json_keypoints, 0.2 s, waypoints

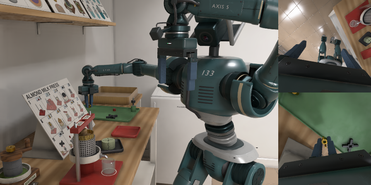R 288 -705 82, 1 0 -100, -99 -14 -1, 16. L 375 182 362, 0 0 -100, 0 -100 0, 110. Base. Camera 843 736 491, -52 -83 -21, -85 53 0
{"right": {"points": [286.9, -705.4, 201.6, 306.3, -702.8, 81.8, 270.2, -707.9, 81.4]}, "left": {"points": [375.2, 181.8, 482.2, 375.3, 116.8, 362.2, 375.2, 246.8, 362.2]}, "base": [0.0, 0.0, 0.000]}

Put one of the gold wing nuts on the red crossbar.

{"right": {"points": [304.4, -671.3, 237.6, 320.3, -668.3, 117.7, 289.9, -672.6, 117.5]}, "left": {"points": [375.5, 182.0, 482.4, 375.6, 116.9, 362.4, 375.4, 246.9, 362.3]}}
